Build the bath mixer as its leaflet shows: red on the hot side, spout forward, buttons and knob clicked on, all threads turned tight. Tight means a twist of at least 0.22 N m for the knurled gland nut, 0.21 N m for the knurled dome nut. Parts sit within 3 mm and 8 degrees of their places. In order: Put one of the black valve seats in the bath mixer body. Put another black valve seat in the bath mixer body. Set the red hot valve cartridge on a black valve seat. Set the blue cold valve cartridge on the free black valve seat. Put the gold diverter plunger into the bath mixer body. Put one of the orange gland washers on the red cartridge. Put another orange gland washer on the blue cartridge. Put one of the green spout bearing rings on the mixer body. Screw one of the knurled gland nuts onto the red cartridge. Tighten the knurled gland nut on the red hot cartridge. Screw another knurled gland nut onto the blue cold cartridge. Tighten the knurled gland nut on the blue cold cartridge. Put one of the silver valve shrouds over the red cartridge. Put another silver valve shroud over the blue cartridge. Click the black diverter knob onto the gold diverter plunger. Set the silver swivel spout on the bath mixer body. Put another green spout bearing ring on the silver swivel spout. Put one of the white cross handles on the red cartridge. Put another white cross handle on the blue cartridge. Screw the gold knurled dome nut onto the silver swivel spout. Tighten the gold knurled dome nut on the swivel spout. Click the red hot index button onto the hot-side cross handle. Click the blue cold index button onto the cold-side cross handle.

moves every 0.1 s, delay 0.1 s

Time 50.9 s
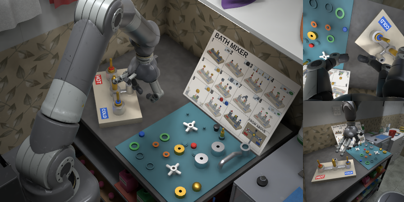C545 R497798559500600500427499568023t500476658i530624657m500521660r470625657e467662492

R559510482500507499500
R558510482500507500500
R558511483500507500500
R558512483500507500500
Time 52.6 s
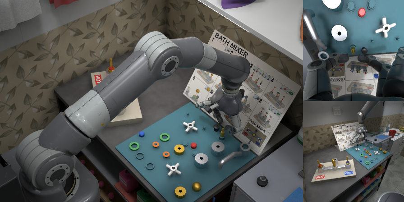C545 R567815538500600500448500585023t500476658i530624657m500521660r470625657e504690486

hold
hold
R500505500
R500510500
R499516500
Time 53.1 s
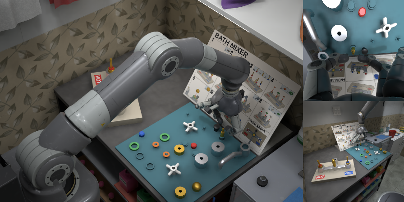C545 R567817538500600500448500585023t500476658i530624657m500521660r470625657e504692487

R499518500
R499515500
R500509500
hold
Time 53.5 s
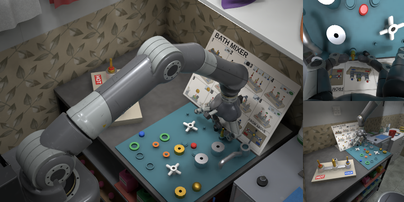C545 R566824538500600500448500585023t500476658i530624657m500521660r470625657e505695487

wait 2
R500500500
Rt500504500m500496500
Rt500505500m500495500
hold
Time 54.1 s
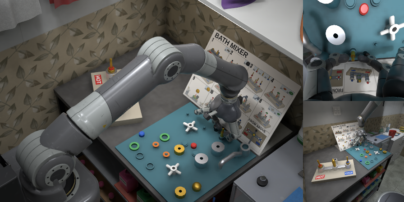C545 R566824538500600500448500585021t500476658i530624657m500521660r470625657e506696488

Rt500504500m500495500
Rm500495500
Rt500503500m500495500
Rt500504500m500495500
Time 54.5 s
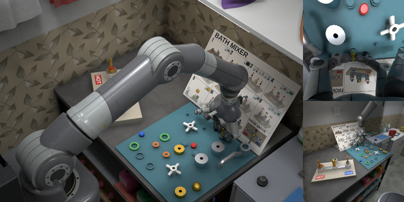C545 R566824538500600500448500585010t500481658i530624657m500514660r470625657e506696488

Rt500504500m500499500
Rt500500499m500498498r500499501
Rt500501498i500497502m500495497r500495505
R500500500i500495505r500493506
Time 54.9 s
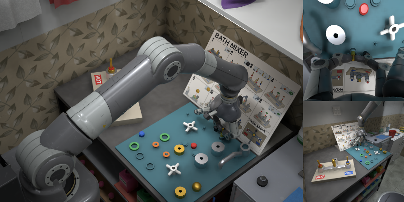C545 R566824538500600500448500585007t500483658i530624657m500513660r470624657e506695488

R500494500t500503498i500493506m500494497r500493506
R499488501t500504498i500492506m500493497r500492506
R495485503i500492506r500492506
R487485508t500505498i500492506m500492497r500492506
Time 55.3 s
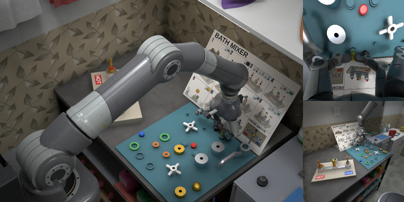C545 R566821538500600501448500585006t500482658i530617664m500512660r470616664e505694487

R474485517499502500500i500492505m500492496r500492505
R461485525499505500500i500492505r500493504
R453486530500508500500i500493504r500495503
R450487532500510500500i500493504r500494503
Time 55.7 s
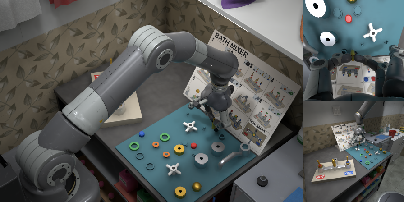C545 R553814547500600500453500588006t500483658i530606671m500512660r470605671e495684492

R449489533499511501500
R448489533499511501500i500495502r500495502
R448490533500511500500r500495502e465491519
R448490533500511500500i500497501r500495502
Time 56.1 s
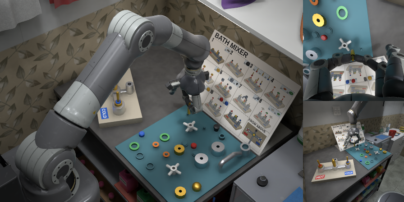C545 R530809562500600500468500595006t500483658i530598675m500512660r470599674e480679501

R448491533500511501500i500497501
R448492533500511501500
R448492533500511500500
R448492534500511500500
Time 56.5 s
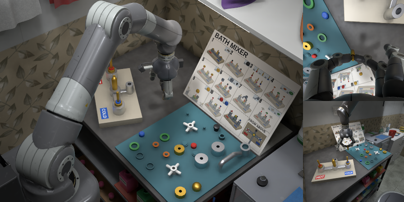C545 R510806575500600500483500599006t500483658i530596676m500512660r470595676e470678506

R450494532500511500500
R455496529500510500500
R462497524500507501500
R470498519500504500500
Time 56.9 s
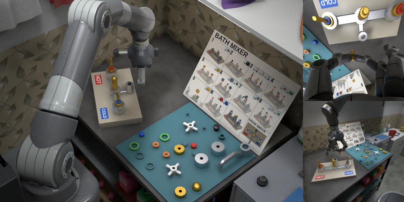C545 R486803591500600500502500600006t500483658i530595676m500512660r470595676e455681514

R480500512
R489501507
R496501503501500501500
hold
